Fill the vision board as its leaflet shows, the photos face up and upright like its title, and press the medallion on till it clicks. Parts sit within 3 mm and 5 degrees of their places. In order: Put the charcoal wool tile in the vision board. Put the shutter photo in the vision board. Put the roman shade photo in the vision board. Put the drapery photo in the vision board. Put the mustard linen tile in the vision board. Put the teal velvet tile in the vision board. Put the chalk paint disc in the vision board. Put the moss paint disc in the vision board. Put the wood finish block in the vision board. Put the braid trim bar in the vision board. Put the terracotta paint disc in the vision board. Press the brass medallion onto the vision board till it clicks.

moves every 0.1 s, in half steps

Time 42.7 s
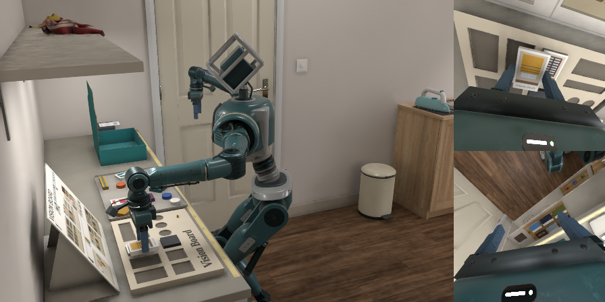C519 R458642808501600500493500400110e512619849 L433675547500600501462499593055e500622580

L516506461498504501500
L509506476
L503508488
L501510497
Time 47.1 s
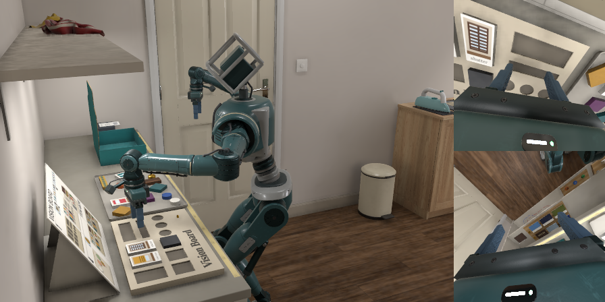C519 R458642808501600500493500400110e512619849 L420674590500600499456501590066e496623580

L462500625503494501500
L462500625503494501500
L463500622500494500500e425520519
L463500622500494500500e418516526
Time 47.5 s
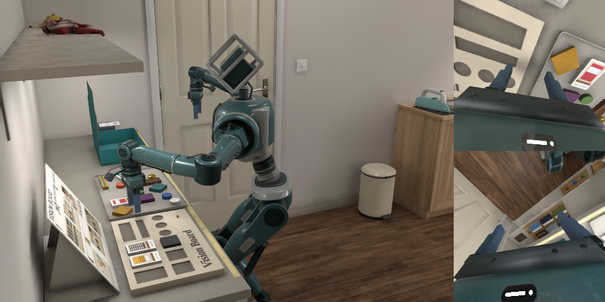C519 R458642808501600500493500400110e512619849 L412674617500600500452500588066e481628583

L461500623502494499500
L461500623502492499500
L462500620500492500500
L462500620500494500500
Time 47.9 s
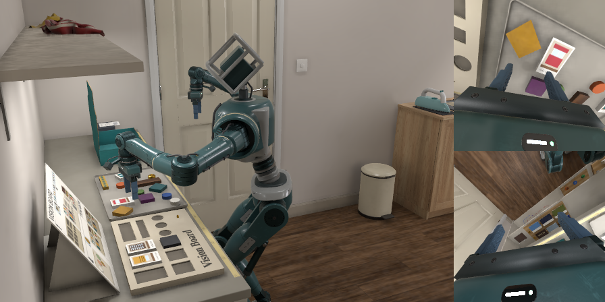C519 R458642808501600500493500400110e512620849 L404674644500600500447500585066e462632593

L463500622500494500500
L463500622501494502500
L463500622501494502500
L463500622500494500500
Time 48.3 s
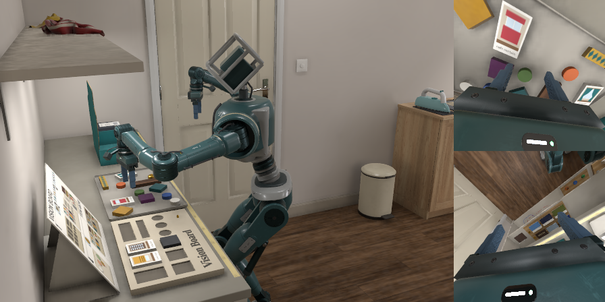C519 R458642808501600500493500400110e512620849 L396674671500600500443500582066e443635610

L463500622500494500500
L461500623501494502500
L462502620501492502500
L464504615
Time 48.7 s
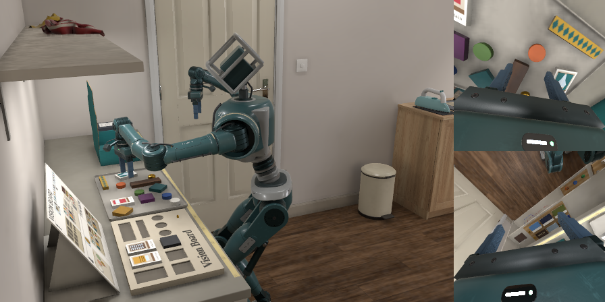C519 R458642808501600500493500400110e512620849 L388674697501600500439501579066e431634634

L466504608501494502500
L471504595
L476504576501496502500
L479504552
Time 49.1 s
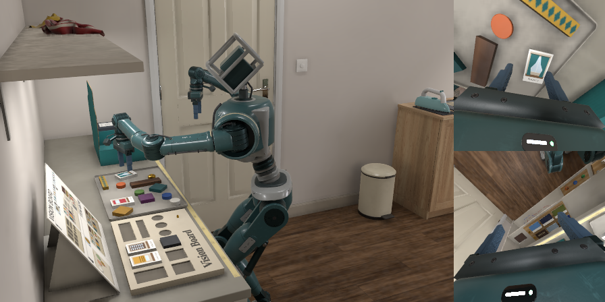C519 R458642808501600500493500400110e512620849 L383675716500600500437501577066e427632655

L486504532503498501500
L494504518
hold
hold
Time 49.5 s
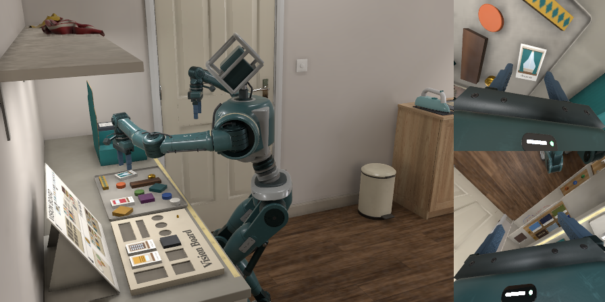C519 R458642808501600500493500400110e512620849 L382676720500600501436500577066e427632661

hold
hold
hold
L498514501498500501500
L498530501
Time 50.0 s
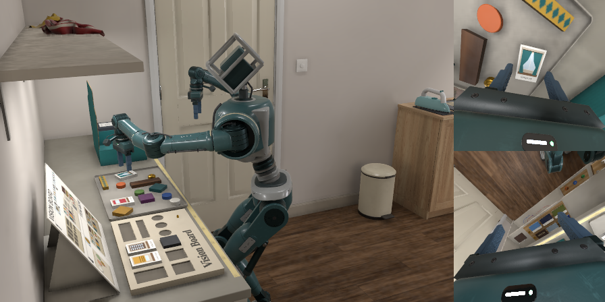C519 R458642808501600500493500400110e512620849 L381678720500600500436500577066e427632661

L500538500
L499536498
L500528500
L500518500
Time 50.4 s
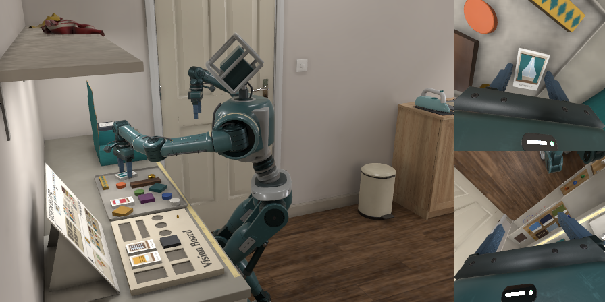C519 R458642808501600500493500400110e512620849 L381685720500600500436500577066e428636661

L500508500
hold
hold
L500500500500500500483
hold
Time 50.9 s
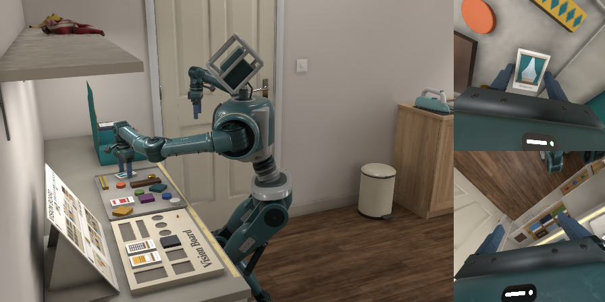C519 R458642808501600500493500400110e512620849 L381685720500600500436500577060e428636661

hold
hold
hold
hold
L500500500500500500490
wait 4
L500488500
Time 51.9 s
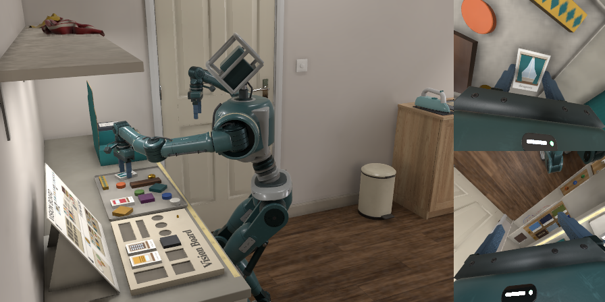C519 R458642808501600500493500400110e512620849 L381685720500600500436500577055e428636661

L500474500
L501462493
L506456482
L514460457500502500500
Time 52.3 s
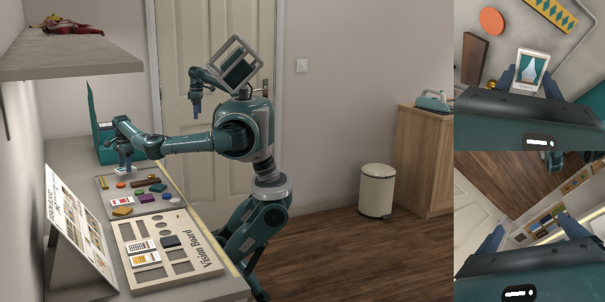C519 R458642808501600500493500400110e512620849 L382677717499600500436500577055e427633659

L522470430500504500500
L530484402499504498500
L536496385499506498500
L539500377501506497500
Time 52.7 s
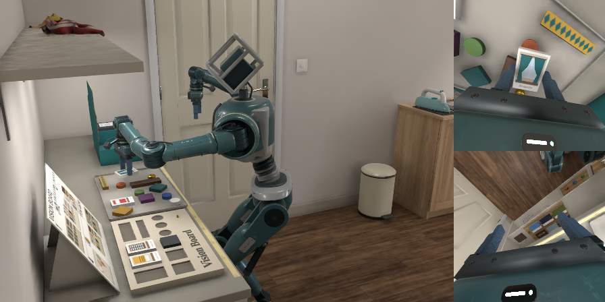C519 R458642808501600500493500400110e512620849 L389674695499600500439499580055e430633637

L540502374501506497500
L540502374499506498500
L540500374499506498500
L542500373499506498500
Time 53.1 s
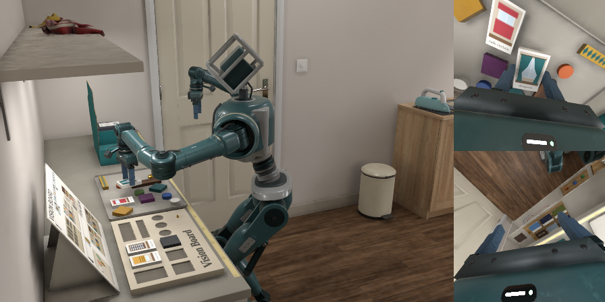C519 R458642808501600500493500400110e512620849 L397674668499600500443499582055e441634613

L540500374499506498500
L540500374499506498500
L540500374499506498500
L540500374499506498500
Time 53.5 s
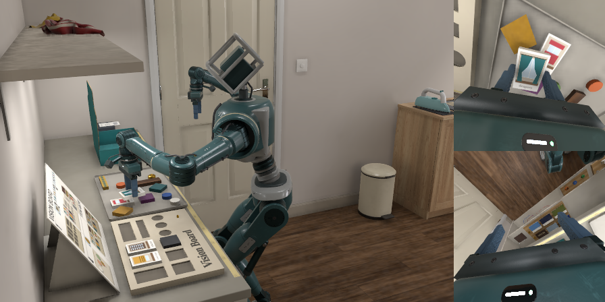C519 R458642808501600500493500400110e512620849 L406674640500600500447500585055e460633594

L540500374500506500500
L538500375500506500500
L540500374499506498500
L538500375499506498500
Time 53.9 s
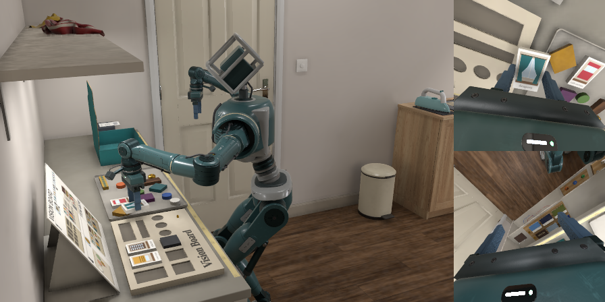C519 R458642808501600500493500400110e512620849 L414674613500600500451500587055e480628583

L538500375500506500500
L540500374498506501500
L540498374498506501500
L540498374500506500500
